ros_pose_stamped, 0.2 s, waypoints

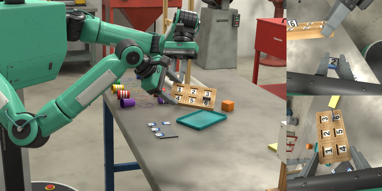R 678 127 208, 36 67 -65, 27 -74 -62, 70. L 628 210 229, 17 -49 -85, -97 -22 -7, 23. Camera 1308 -873 581, -57 76 -31, 79 61 1
right_pose: {position: {x: 0.6777, y: 0.1272, z: 0.2084}, orientation: {x: -0.905, y: -0.064, z: -0.223, w: 0.356}}
right_gripper: {position: 0.0702}
left_pose: {position: {x: 0.6283, y: 0.2100, z: 0.2285}, orientation: {x: 0.746, y: -0.608, z: 0.231, w: 0.142}}
left_gripper: {position: 0.0227}

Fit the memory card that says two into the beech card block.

right_pose: {position: {x: 0.6775, y: 0.1271, z: 0.2089}, orientation: {x: -0.905, y: -0.065, z: -0.224, w: 0.357}}
right_gripper: {position: 0.0602}
left_pose: {position: {x: 0.6721, y: 0.1977, z: 0.2576}, orientation: {x: 0.764, y: -0.560, z: 0.267, w: 0.178}}
left_gripper: {position: 0.0000}
